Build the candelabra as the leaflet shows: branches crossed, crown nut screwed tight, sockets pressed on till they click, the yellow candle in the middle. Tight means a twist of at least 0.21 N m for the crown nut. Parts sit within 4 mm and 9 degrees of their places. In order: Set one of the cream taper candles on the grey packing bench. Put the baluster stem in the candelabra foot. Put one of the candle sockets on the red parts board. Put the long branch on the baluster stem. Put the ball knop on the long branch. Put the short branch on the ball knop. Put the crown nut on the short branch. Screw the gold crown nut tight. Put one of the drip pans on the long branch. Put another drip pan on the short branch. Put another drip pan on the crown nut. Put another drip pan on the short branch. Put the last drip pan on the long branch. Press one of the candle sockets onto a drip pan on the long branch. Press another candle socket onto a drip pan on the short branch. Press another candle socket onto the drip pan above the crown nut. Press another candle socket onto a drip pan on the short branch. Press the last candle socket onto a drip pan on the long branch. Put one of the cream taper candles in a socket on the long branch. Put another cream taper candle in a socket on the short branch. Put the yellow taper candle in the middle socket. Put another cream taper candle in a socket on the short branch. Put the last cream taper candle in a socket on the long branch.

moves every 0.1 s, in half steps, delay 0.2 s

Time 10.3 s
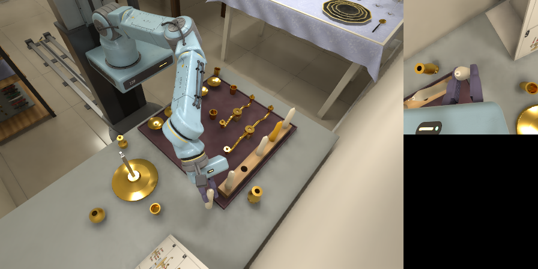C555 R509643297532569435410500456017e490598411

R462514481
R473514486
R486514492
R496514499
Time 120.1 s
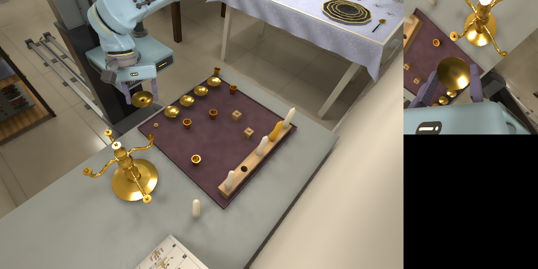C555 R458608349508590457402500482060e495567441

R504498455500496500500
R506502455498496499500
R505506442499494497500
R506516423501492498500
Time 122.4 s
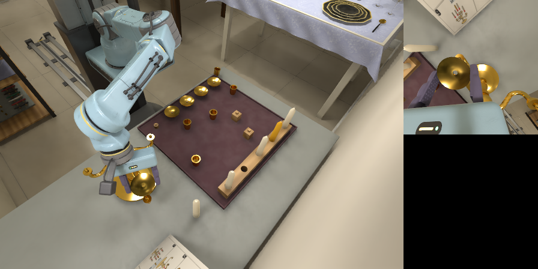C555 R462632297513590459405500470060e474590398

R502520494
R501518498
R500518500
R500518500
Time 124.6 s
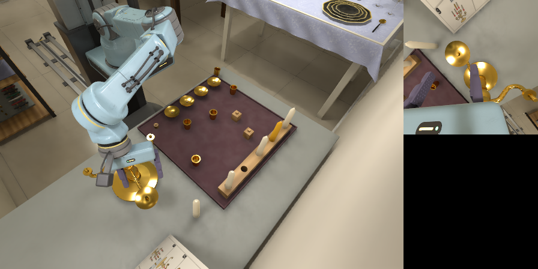C555 R460624306513589457404499471072e480581407

R507454590500504500500
R507468595500506500500e542470582
R508486597502506501500e545482585
R509502602502506501500e544490587
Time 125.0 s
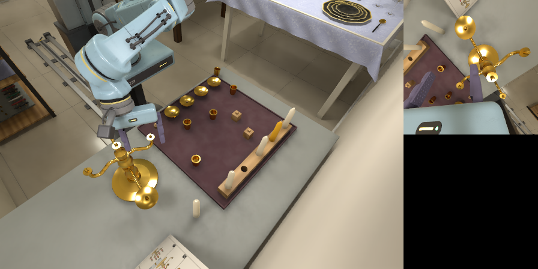C555 R462613325512589456404500473072e489571424

R507520599502506501500e543502585
R508536597502506501500
R507552590501506503500
R507562584
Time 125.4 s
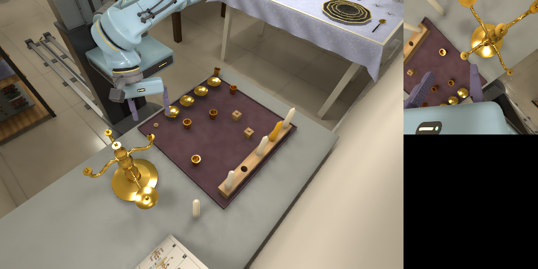C555 R464614346510590457403500478072e498571443

R506566579500504500500e534534564
R505566577500506500500e530538561
R505568577e528538562
R506568575502504501500e524538560
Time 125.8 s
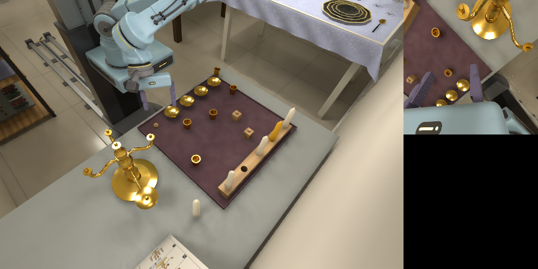C555 R465628365508590456402500481072e506578458

R505570577e521538563
R505570577500504500500e518538567
R505564570501506498500e515540561
R505558566
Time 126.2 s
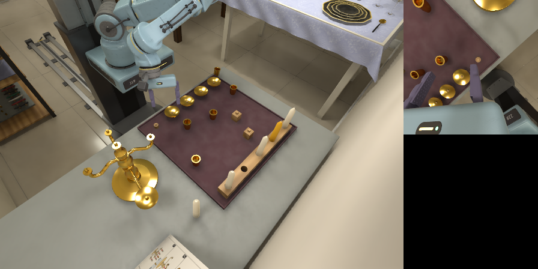C555 R467643381507590456401500484072e510586472

R503542548500502500500
R501530532
R501514515
hold
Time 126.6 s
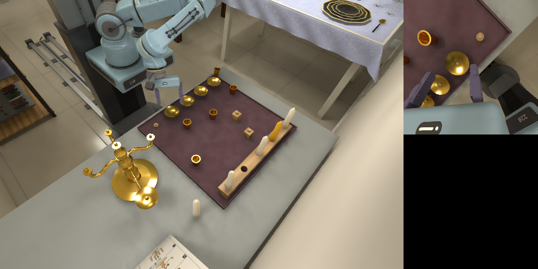C555 R468654394506590456401500486072e512593481

R500500500
hold
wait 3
R502514494
R503528486
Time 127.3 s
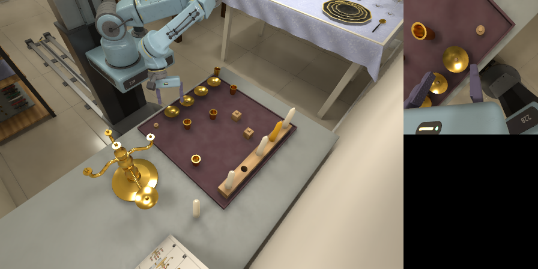C555 R468655395506590456401500486072e512593482

R503534482e508530478
R502534484e508530479
R503532486e505524481
R502524488500500500493e505520487
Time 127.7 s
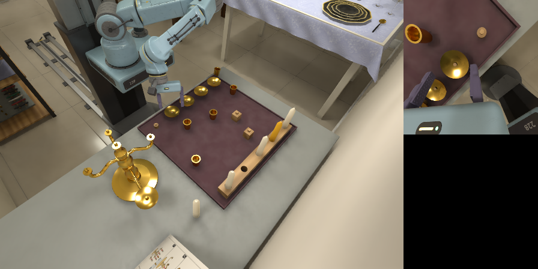C555 R468661392506590456401500487072e514599478

R505512493e502514494
R507504498500500500460
R506500502500500500460
R504500501500500500460
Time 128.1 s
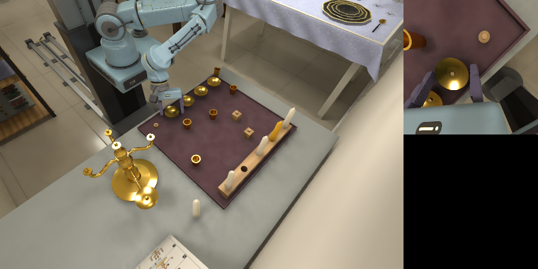C555 R469666390506590456401500487062e514601476

R502500501500500500490
R500500500500500500490
R500500500500500500490
hold
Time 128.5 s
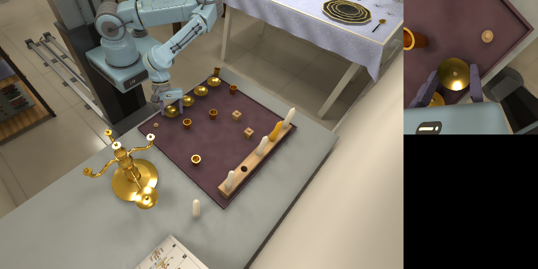C555 R470666390506590456401500487060e514601477

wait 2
R498484499
R495466496
R479454483
R459448467e492464448
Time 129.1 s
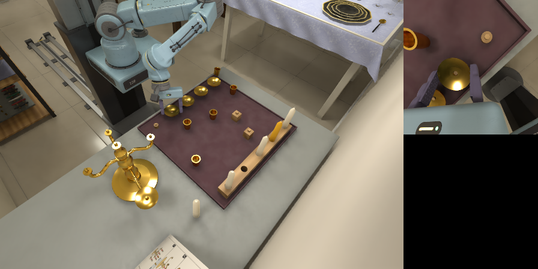C555 R470662390506590456401500486060e514598477

R444444455e487462427
R439444451500502500500e482460418
R436444448e476458416
R434444447e471460414
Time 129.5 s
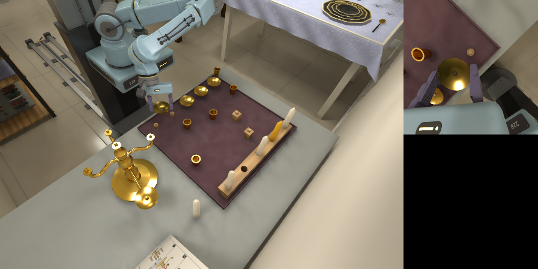C555 R458650381506590456401500487060e511589462

R434444447e465458418
R435444446e461460421
R438448442e459466422
R441450435500502500500e455468425
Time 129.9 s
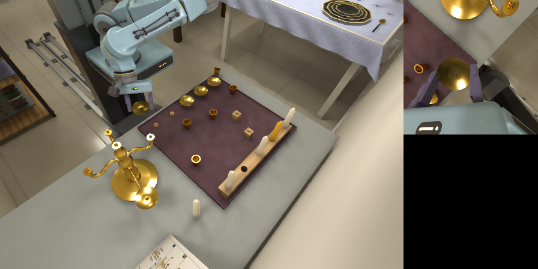C555 R444637370506590456401500487060e503580444

R447454431e452474428
R450456423500502500500e450478430
R458462418e449484432
R467468413e450488434
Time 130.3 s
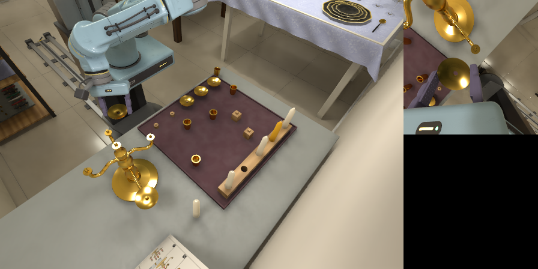C555 R431627354505590457401500488060e492574428

R473476408e451496437
R478480404e449504436
R489486406e454510442
R496492415e459512450
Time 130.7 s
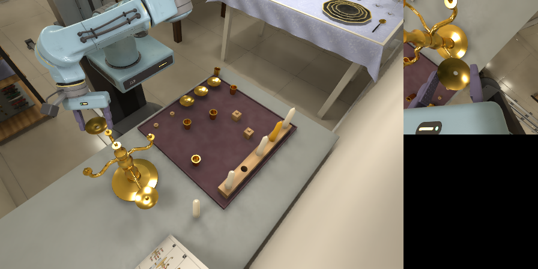C555 R425621334505590457401500489060e481573413

R499498435e467512462
R501500458e479510475
R503500480
hold
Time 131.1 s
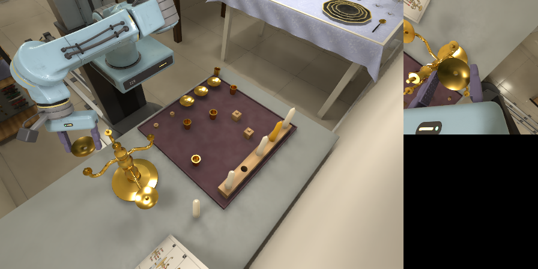C555 R424619320505590456401500489060e474575405

hold
hold
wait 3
R503502482
R506504462
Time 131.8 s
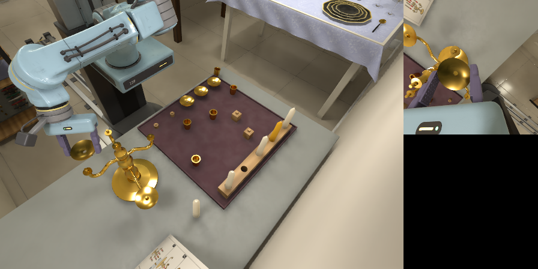C555 R424620319505590456401500489060e473576404

R506506455
R506506462
R503512475
R502518490
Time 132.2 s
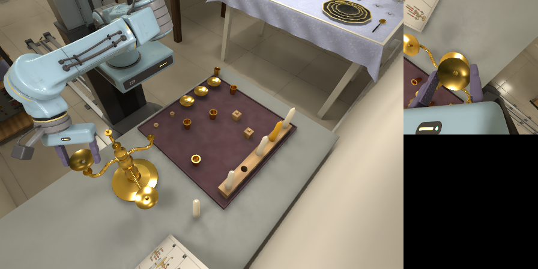C555 R425621310505590456401500489060e469578400

R501518498
R500518500
R500518500
R500516500
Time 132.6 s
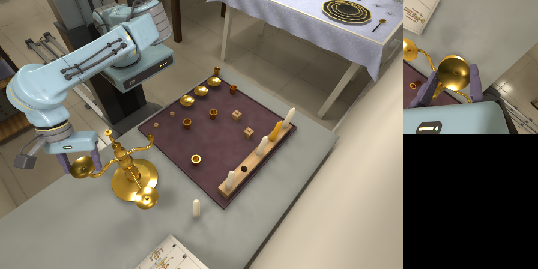C555 R425625309505590456401500489060e469580398

R500510500
hold
hold
R500502500499500502514
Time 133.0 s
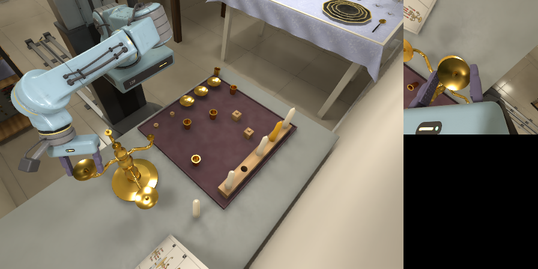C555 R425627309505590456401500489060e470582398

hold
R500500500500500500500
hold
R497492503
R494480511
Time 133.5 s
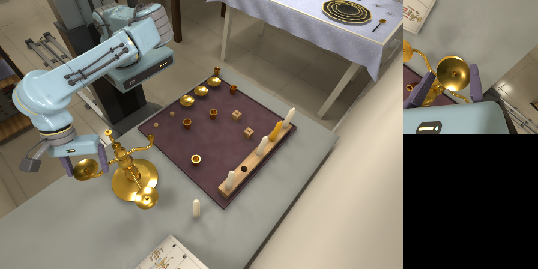C555 R425627309505590456401499489072e470582398

R492462522
R494446538e510466525
R498446546e516466532
R500464545
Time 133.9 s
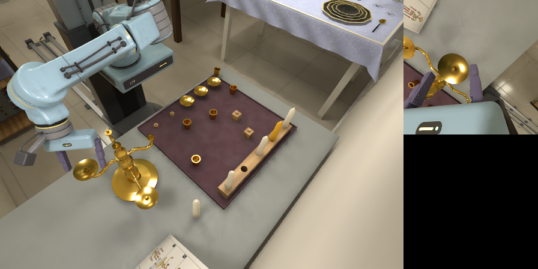C555 R424621313505590456401499489072e471576402

R498480540
R498488538
R502488552
R506488575
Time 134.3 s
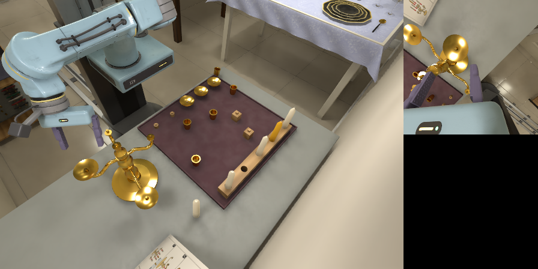C555 R424614322505589456401500489072e474571408

R513490590e541484561
R519498597e547490567
R529508599e552494573
R537516595e552500577
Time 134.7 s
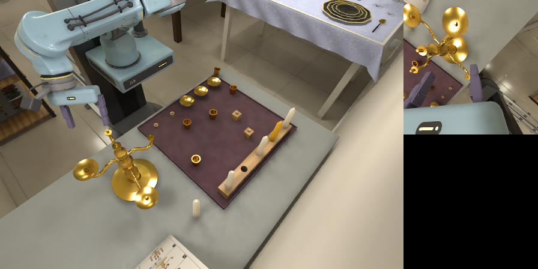C555 R425612339505589456401500488072e483567421

R543526591502498501500e552510577
R549534585e552520577
R556540579e551526581
R560546572500498500500e548532582
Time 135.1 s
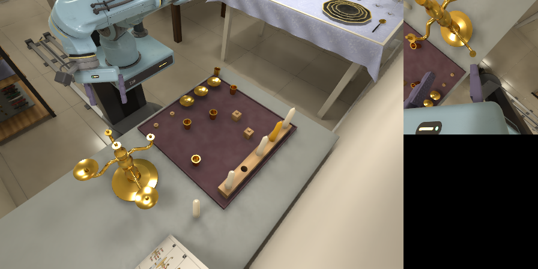C555 R434616360505590456401500487072e495569438

R562550568e544538583
R561552564e541540584
R564554563e535542588
R564554563e529544592
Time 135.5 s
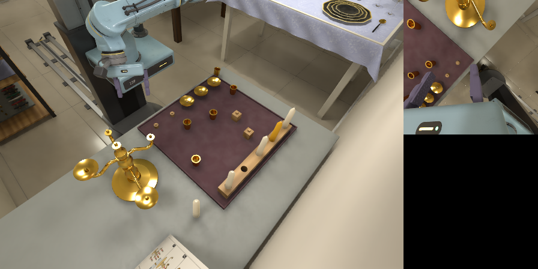C555 R447626376506590456401500486072e505577457

R564554563502498501500e523544592
R562552562e517542596
R562554562501498498500e510544598
R563554565e504548602
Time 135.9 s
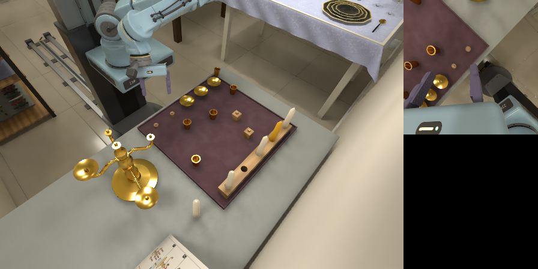C555 R462638389506590456401499486072e511587478

R562550562500498500500
R558548556
R548542548
R534530534
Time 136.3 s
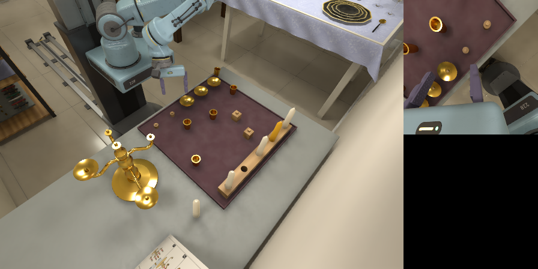C555 R476650403506590457401500485072e510596499

R520516520e493516529
R508506507
hold
hold
